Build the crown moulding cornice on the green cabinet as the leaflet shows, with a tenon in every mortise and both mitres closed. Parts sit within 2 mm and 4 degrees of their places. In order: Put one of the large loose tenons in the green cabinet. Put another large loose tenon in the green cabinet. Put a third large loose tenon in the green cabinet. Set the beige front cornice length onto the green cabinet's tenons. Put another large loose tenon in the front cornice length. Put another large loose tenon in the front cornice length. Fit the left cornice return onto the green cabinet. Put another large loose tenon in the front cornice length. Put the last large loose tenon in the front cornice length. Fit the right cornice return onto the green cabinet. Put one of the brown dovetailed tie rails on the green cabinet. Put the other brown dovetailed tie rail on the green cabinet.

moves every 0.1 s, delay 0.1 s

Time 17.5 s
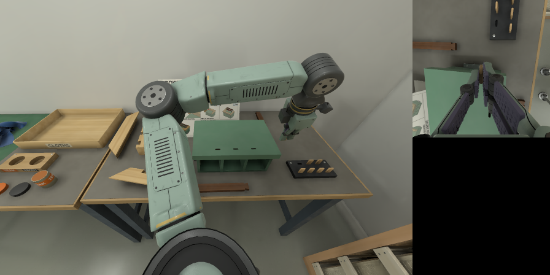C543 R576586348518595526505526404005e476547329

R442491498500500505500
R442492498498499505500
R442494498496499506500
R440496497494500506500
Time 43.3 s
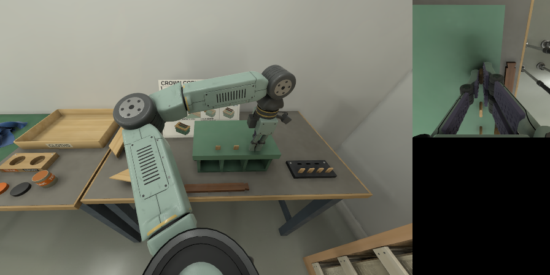C543 R552599346500600501502501400005e465553326

hold
R500506500
R500501500500500500514
R500500500
hold
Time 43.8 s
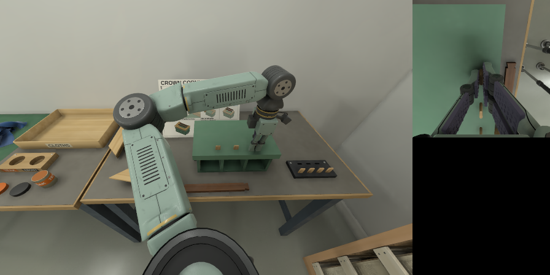C543 R552599346500600501502501400006e465553326

hold
hold
hold
R499490500
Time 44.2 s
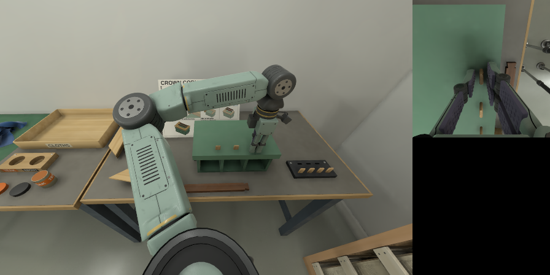C543 R552599346500600501502501400020e465552326

R497478501502498499500
R490468504507494497500
R482465506512490495500
R473467508514487494500
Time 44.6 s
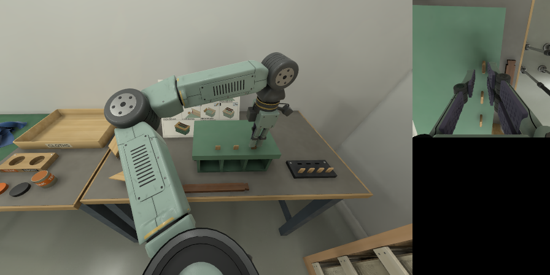C543 R548587347504599510510510401020e460547321

R467475510513486494500
R457484514510484495500
R450493516507483497540
R446499517504483498540
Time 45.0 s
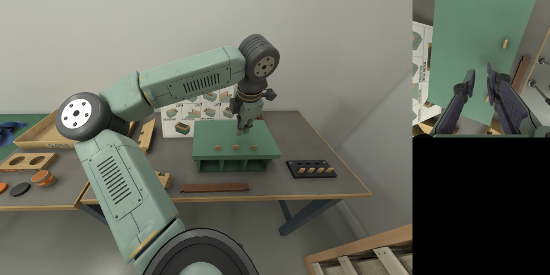C543 R534580351507597525529522407020e449545312

R445502517503484499540e469512472
R445504517502485499540
R446506517502485499540
R445508517501485499536
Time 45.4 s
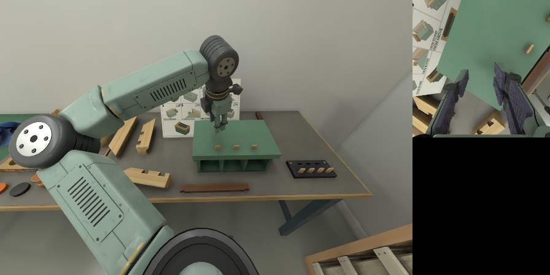C543 R512581358503595530550525417046e436549300

R445508516501485500500
R446508517501485500500
R447509516502486500500
R446510517502486500500
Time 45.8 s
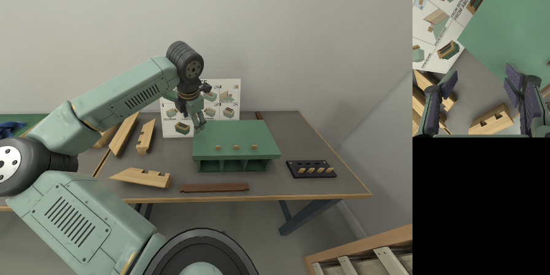C543 R486585366497595532568525431078e426555287

R446510516501486500500
R446510517501485500500
R447510516502486500500e492511487
R446510517502486499500e493513490
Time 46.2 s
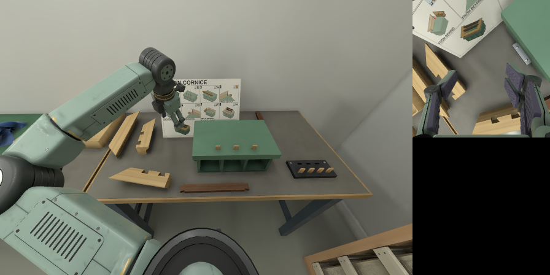C543 R464589372491594532581526447078e422559281

R445511517502486499500
R447511517502486499500
R446511516503486499500
R448511516503486498500
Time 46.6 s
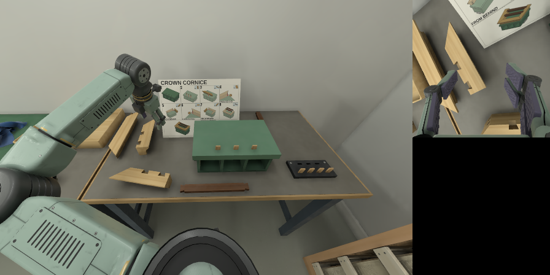C543 R445593378488594532589525462078e421562278

R447511517503486497500
R446512517503486496500
R448512517503487496500
R448514517502487494500
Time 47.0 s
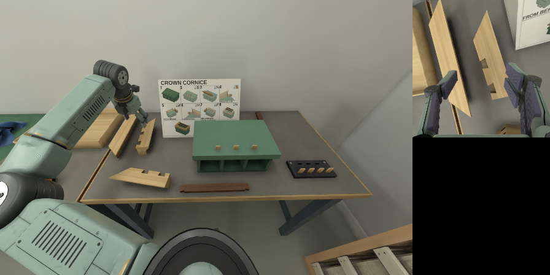C543 R422598385486593533596521482078e420565278

R450515517502487491500
R453519516501488488500
R460521514501490488500
R473521511501493491500
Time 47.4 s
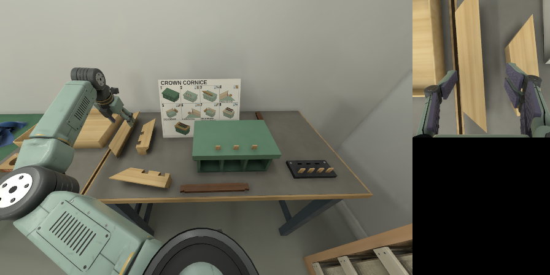C543 R402605391494595532600507499078e422569284

R485519508501496495500
R495512505
R499504503
R501500501500500500500
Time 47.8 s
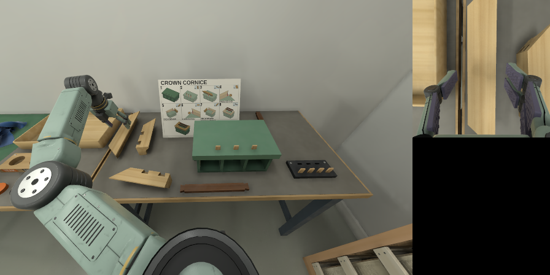C543 R396611393499595532600500504078e424573290

hold
hold
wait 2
R500509502
R500518504
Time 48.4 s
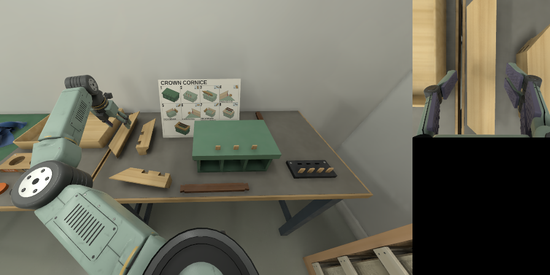C543 R396611394499595532600500504078e424573290

R500523505
R500522504
R500518503
R500514502
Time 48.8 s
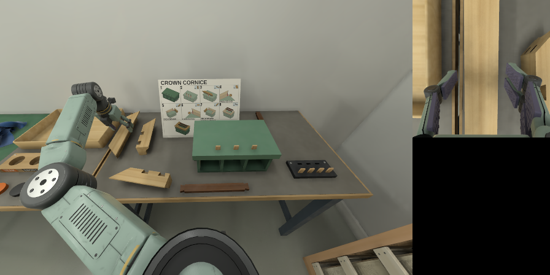C543 R396619395499595532600500504078e425577291

R500507502
hold
hold
R500500500500500500460
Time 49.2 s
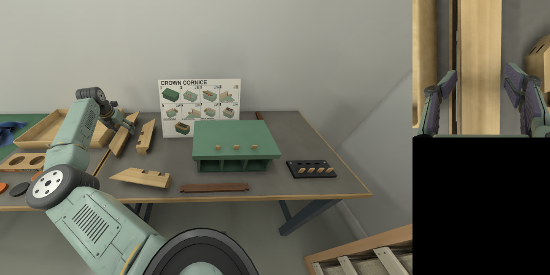C543 R396623396499595532600500504078e425579291

R500500500500500500460
R500500500500500500460
R500500500500500500460
R500500500500500500460
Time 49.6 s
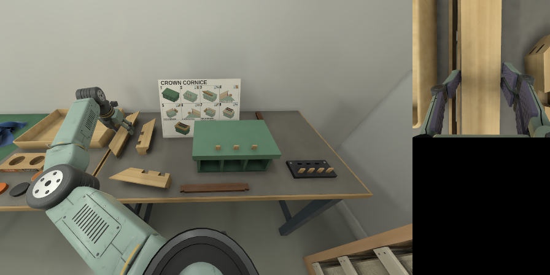C543 R396623396499595532600500504062e425579291

R500500500500500500490
R500500500500500500490
R500500500500500500490
hold
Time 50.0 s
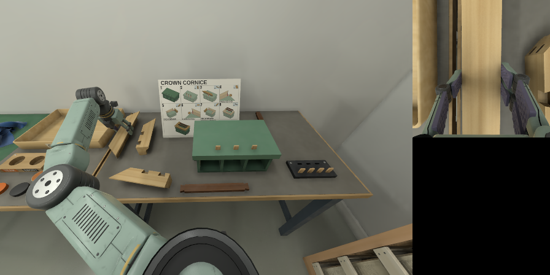C543 R396623396499595532600500504057e425579291

hold
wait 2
R503488498500501500500
R507475495500502501500
R513462491500504501500
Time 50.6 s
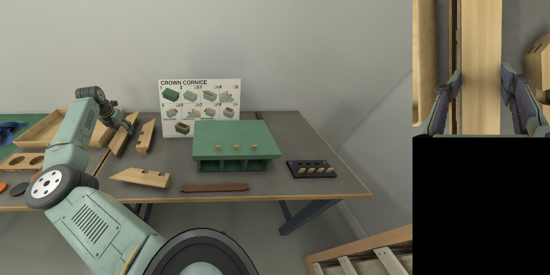C543 R397620395499595532600500503057e425578291

R518458486499505500500
R523454484499507500500e495483488
R525453482498507501500
R527451481498508501500
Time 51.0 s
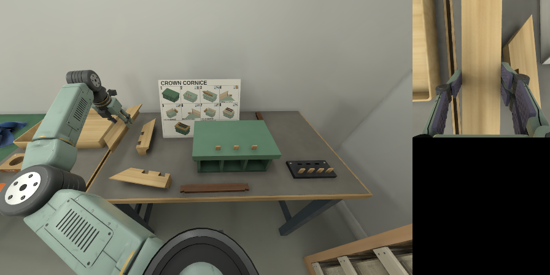C543 R405604390500595531600501495057e423572286

R527453481498508500500
R529454481499509500500
R532456480498510500500
R535460479498512500500
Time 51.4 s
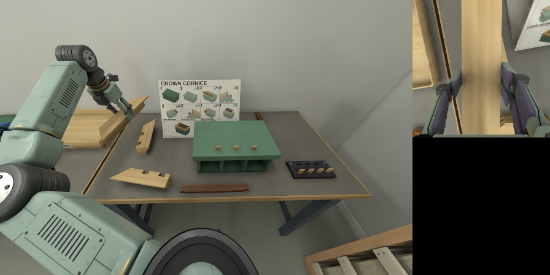C543 R416586382503596529599502484057e422563282

R540464480498513500500
R544470480498515501500e504477491
R548475480497517501500e505477492
R550480480497518500500e504485496
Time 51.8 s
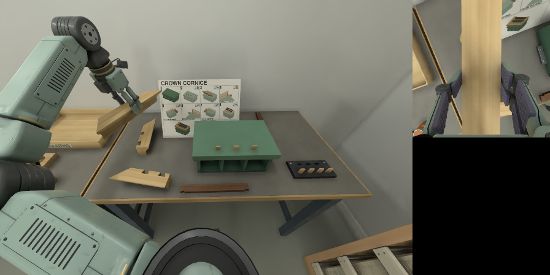C543 R433571374506597525594503465057e423554279

R553484481498519499500e503491501
R554490481498520499500e502497503
R554494482498520499500e504491502
R556497483498521499500e505488501
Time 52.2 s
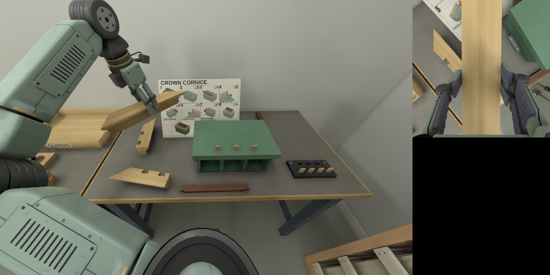C543 R454566366513597520581502441057e424550278

R555500483499521499500e504493504
R556503484499521498500e503501509
R555505484499520497500
R557506484500521497500
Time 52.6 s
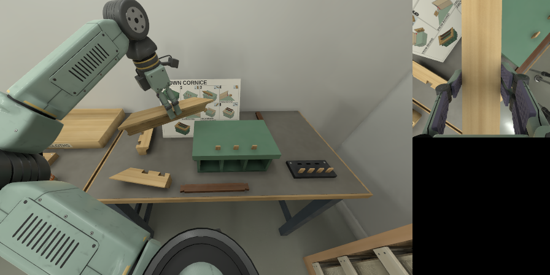C543 R477567359519597513560499420057e425547280

R555506485501521497500
R554507485500520497500
R555507484500520497500
R554506484501519497500
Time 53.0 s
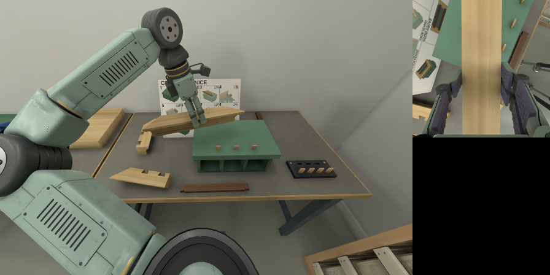C543 R499570353525597507535498406057e428550288

R554507484502519496500
R554508484502518496500
R552509484501516496500
R543512485501510497500
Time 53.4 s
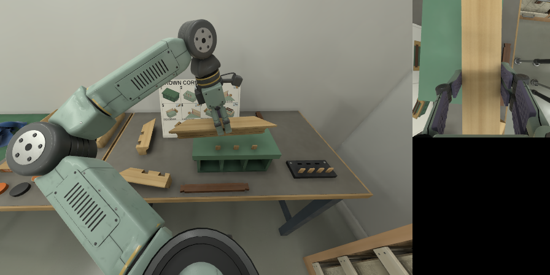C543 R524574346531595502507500400057e435552301

R531516488501505499500
R518518493
R508518497
R501511500
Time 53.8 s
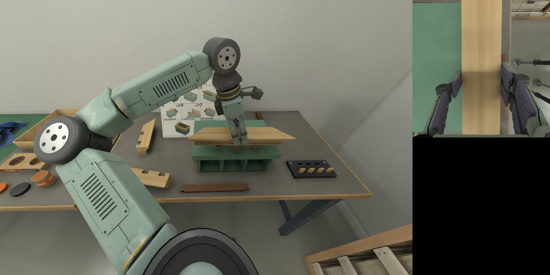C543 R533580342531595501502500400057e438554305

R499504500
hold
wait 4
R500500500
R500502500500499499500
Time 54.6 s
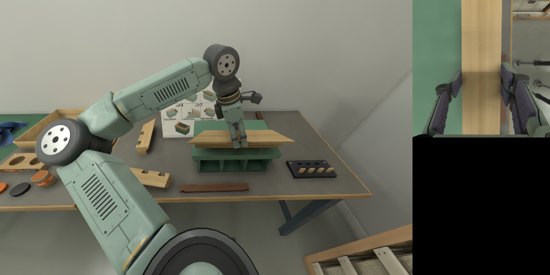C543 R533583342532595501502500400057e437555305

R500503500
R499503500
R500503500
R500502500
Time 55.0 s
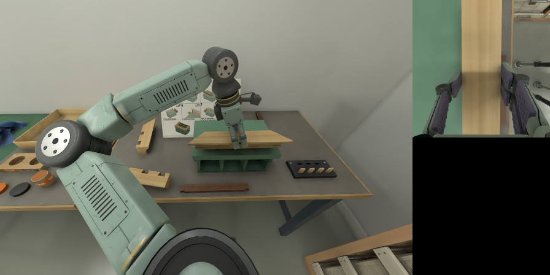C543 R533584342533595501503500400057e437556304

R500502499
R500503499
R500505500
R500507500499501501500
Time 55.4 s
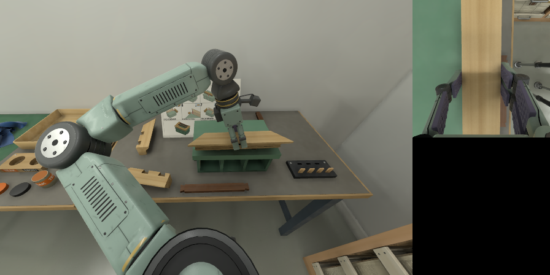C543 R533585342533594502503501400057e436557304

R501509500
R501499500500500500500
hold
R502498500499500500500
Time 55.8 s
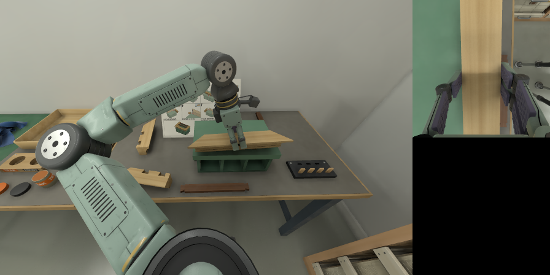C543 R533585342533594502503501400057e436557304

hold
hold
hold
R502499499500500500500
R502501499
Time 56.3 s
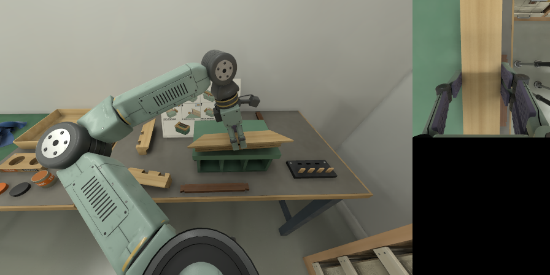C543 R533585342533595501503500400057e436557304

R502503499
R502506499
R502508499
R502510499
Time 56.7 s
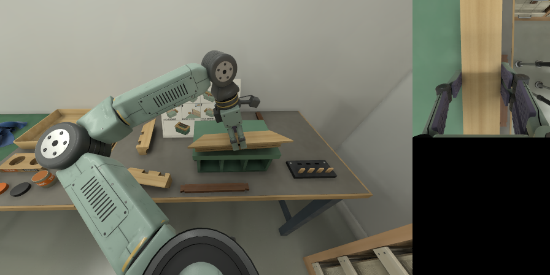C543 R533586343533594502503501400057e436558304

R501499500499500500500
R502499500
R502499500499500501500
hold
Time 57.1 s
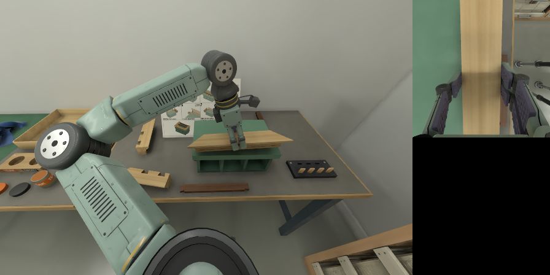C543 R533586342532595501503501400057e436557304

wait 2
R502499499499500499500
R502502499
R502504499
R502506499
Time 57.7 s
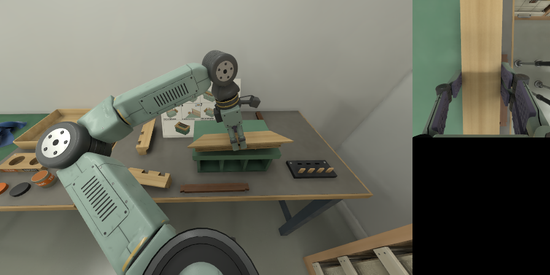C543 R533586342532595501503501400057e436557304

R502507499
R502507499
R501507499
R501507499
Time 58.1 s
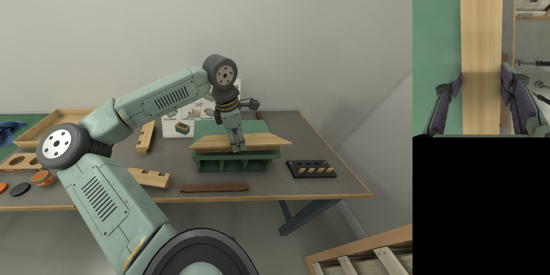C543 R533588342532595502503501400057e436558304

R501507499
R500508499
R500508499498500500500
hold
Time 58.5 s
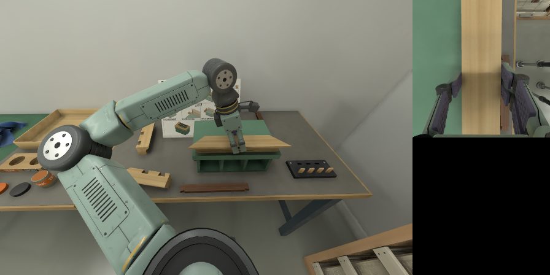C543 R533590343533594503503502400057e435560304

hold
R499504500
R499502500497500501515
hold
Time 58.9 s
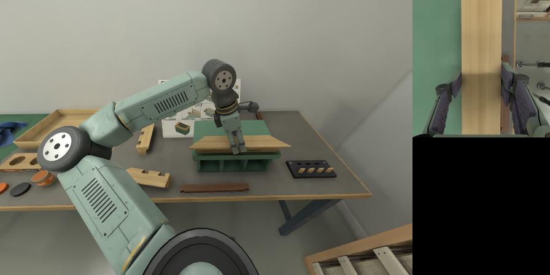C543 R533590342533594503503502400057e435560304

R500500500
hold
hold
hold
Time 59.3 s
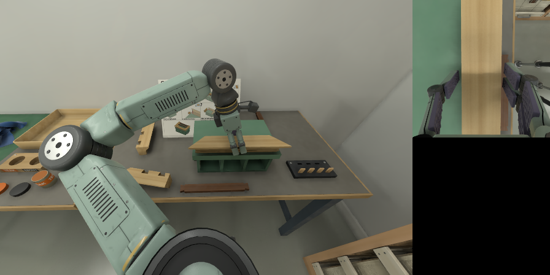C543 R533590342533594501503500400072e436560304

R498489500
R498478500501499500500
R506472499503495501500
R518474498505490502500
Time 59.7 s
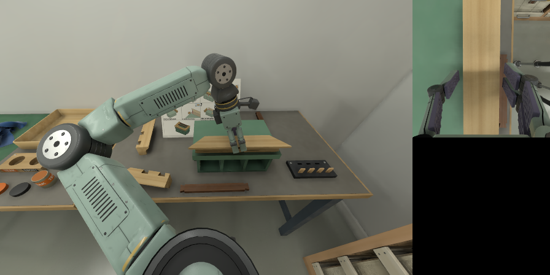C543 R533586342533595501503500400072e436557304

R531474498507484502500
R540474498510480502500e529468515
R545475498511478501500e538481527
R547478498512478499500e545489533
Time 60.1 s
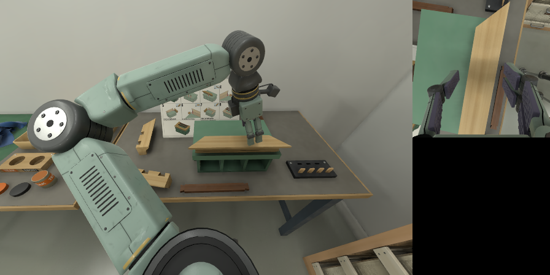C543 R546574341527594519527512404072e448543310

R547485499513477498500e549492533
R547492498513478496460e553494531
R547501499513478495460e555495528
R548508500514479494460e557492522
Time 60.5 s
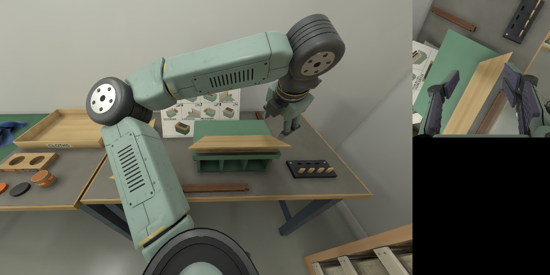C543 R563568341521589540552525418072e464540320

R547516501514480493460e558495518
R548523501515480491500e562501517
R547530502515481490500e562500512
R543533501515483490500e560498505
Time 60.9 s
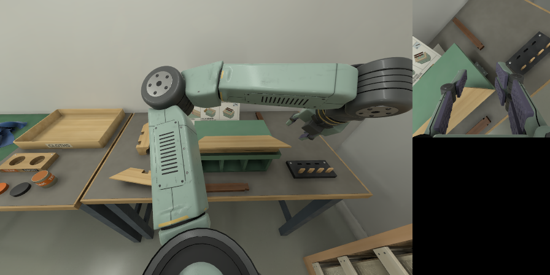C543 R585575341513575565578533447039e495538329

R540535498516483489500e562501502
R536536496516484488500
R530536493516485487500
R523537489516486486500e558513494
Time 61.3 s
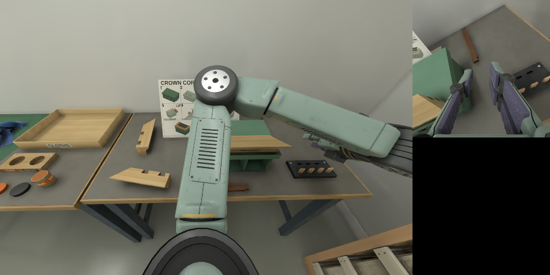C543 R600587341506560580591529471028e515539330

R515538483517487485500e556517491
R508537480517489485500e553515487
R504537480515491486500e551508480
R501535484512493488500e546498475
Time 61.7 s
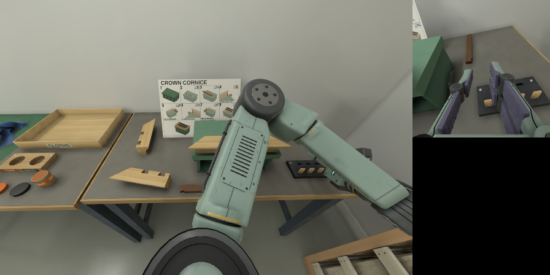C543 R607602334501538593599514494028e538545326

R500532490508495491500e536501478
R500529496505497494500e525508487
R500527500e516513494
R499523502
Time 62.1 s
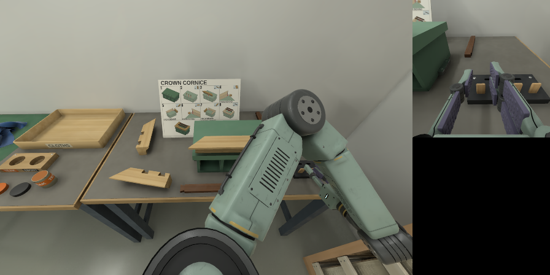C543 R608616330498524597600501502028e554547318

R499514502
R500506501500500500500
hold
hold
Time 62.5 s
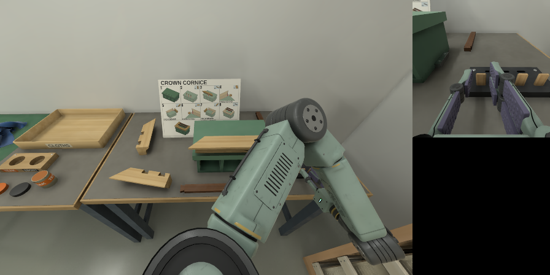C543 R608622330497524597600500503028e557551318

hold
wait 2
R500502505
R499504510
R499505513
